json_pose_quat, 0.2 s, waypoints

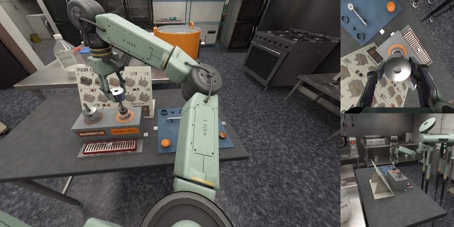R 565 362 1055, 0 0 -100, -96 27 0, 56. Base. Camera 235 25 1334, 69 22 -69, 30 -95 0
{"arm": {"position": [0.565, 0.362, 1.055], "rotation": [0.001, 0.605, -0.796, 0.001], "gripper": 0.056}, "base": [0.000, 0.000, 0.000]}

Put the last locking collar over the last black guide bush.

{"arm": {"position": [0.565, 0.362, 1.047], "rotation": [-0.001, 0.607, -0.795, -0.001], "gripper": 0.048}}
